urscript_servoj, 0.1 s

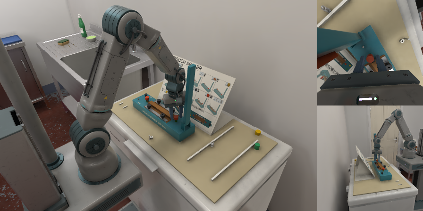R joints 5 24 10 121 -8 36 -52, 478 27 99, 0 -1 -100, -89 45 0, 33. Torso joints 552. Base. Camera -73 -601 764, 48 66 -58, 78 -62 -6
servoj([0.0884, 0.4147, 0.1828, 2.1136, -0.1362, 0.6275, -0.9099])
rq_move(178)
set_torso([0.552])
set_base([0.000, 0.000, 0.0000])

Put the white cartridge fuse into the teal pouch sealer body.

servoj([0.0902, 0.4057, 0.1848, 2.1117, -0.1336, 0.6384, -0.9120])
set_base([0.000, 0.000, -0.0005])
